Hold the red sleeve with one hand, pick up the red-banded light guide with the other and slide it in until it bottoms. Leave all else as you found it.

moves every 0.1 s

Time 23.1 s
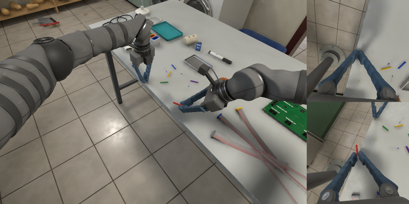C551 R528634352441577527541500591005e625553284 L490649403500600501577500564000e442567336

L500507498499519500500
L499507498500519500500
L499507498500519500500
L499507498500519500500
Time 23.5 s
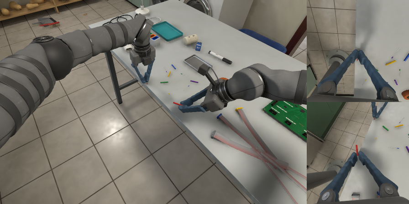C551 R528634352441577527541500591005e625553284 L491649403501600501589499546000e441567337

L499507499499519501500
L499507499499520501500
L499507499500520501500
L499507499500520500500
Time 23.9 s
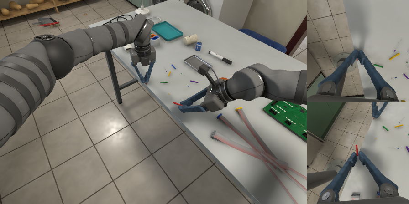C551 R528634352441577527541500591005e625553284 L491649403500600500597500525000e442566337

L498507499500519500500
L498507499499519500500
L498507499500519500500
L499507499500519501500
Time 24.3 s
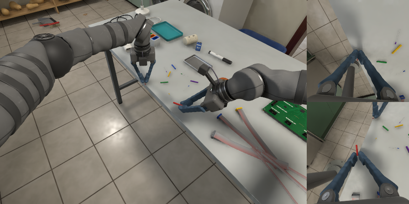C551 R528634352441577527541500591005e625553284 L491649403501600500600499504000e442566337

L499507499500519501500
L499507499499520501500
L499507499499520500500
L498507498500520500500
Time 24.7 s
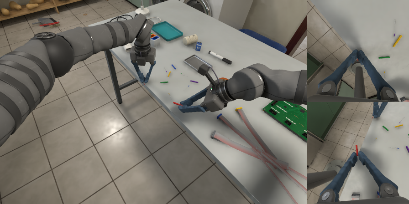C551 R528634352441577527541500591005e625553284 L491649403500600500598500482000e442565337

L498507498500519500500
L498507499500519500500
L498507499499519500500
L498507499499519501500
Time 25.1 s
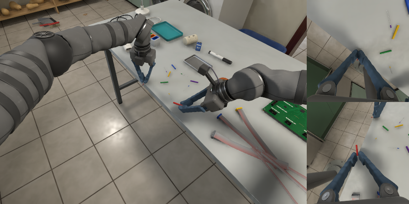C551 R528634352441577527541500591005e625553284 L491649402501600500592500461000e442564337

L498507499500519501500
L499507499500519501500
L499507499500520500500
L499507499499520500500
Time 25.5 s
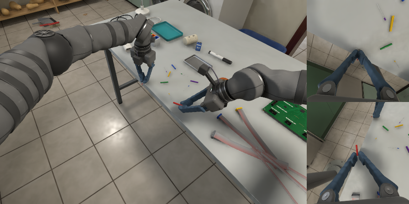C551 R528634352441577527541500591005e625553284 L491649402500600500582500442000e442564337

L499507499500520500500
L498507499500519500500
L498507499500519500500
L498507499499519501500
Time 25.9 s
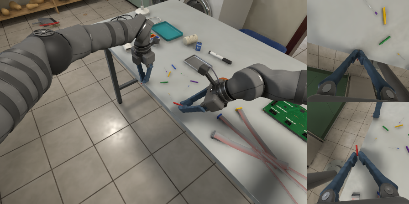C551 R528634352441577527541500591005e625553284 L491649402501600500567500426000e442563337

L498507499499519501500
L498506499500519501500
L498506499500517500500
L498505499500514500500
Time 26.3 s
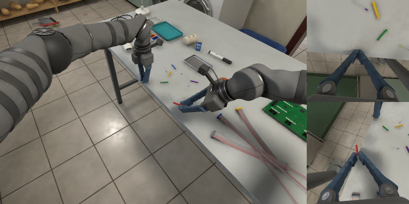C551 R528634352441577527541500591005e625553284 L491649402500600500551500414000e442563338

L498503499500510500500
L499499499500507500500
L499494499
L499487500e493496501
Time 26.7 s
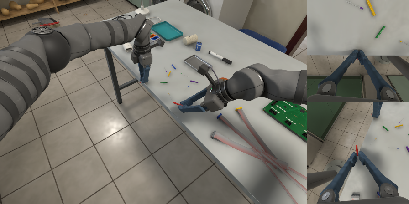C551 R528634352441577526541500591005e625553284 L490648402500600500544500410000e441562338

L499481500501500497500
L497481498504500491500
L494484497507499484512
L490490494511498475500
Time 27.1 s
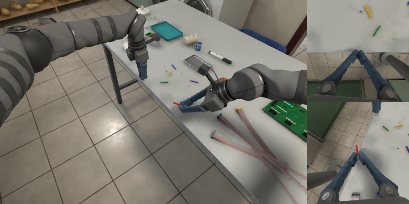C551 R528634352441576527541500591005e625553284 L489642402511599506545500411000e431561337

L488495492514497470500
L489497493511497476500
L494497496507498486500
hold
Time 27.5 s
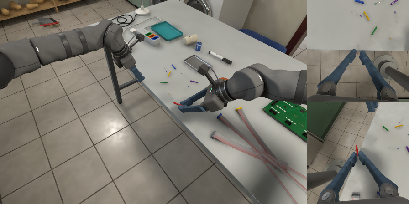C551 R528634352441577527541500591005e625553284 L486641400534592519547501412012e407568329

hold
hold
hold
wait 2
L492504495505497490500
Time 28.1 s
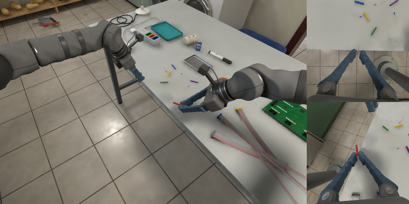C551 R528634352441577527541500591005e625553284 L486641399535592519547500412012e406568328

L485508491510494481500
L480509489512492478500
L484505491510493481500
L491502495507496488500
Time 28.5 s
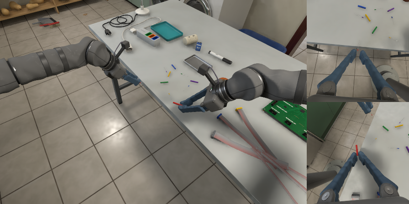C551 R528634352441577527541500591005e625553284 L482644396550580532554500416012e392575317

hold
L499501499
hold
hold
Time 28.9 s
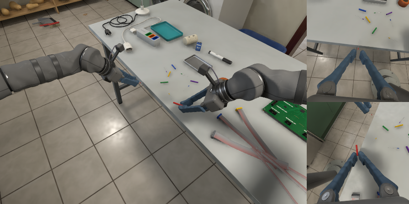C551 R528634352441577527541500591005e625553284 L480644396554577536555500416012e389576314

hold
L501502500
L502505501500501500500
L505509503500502500500
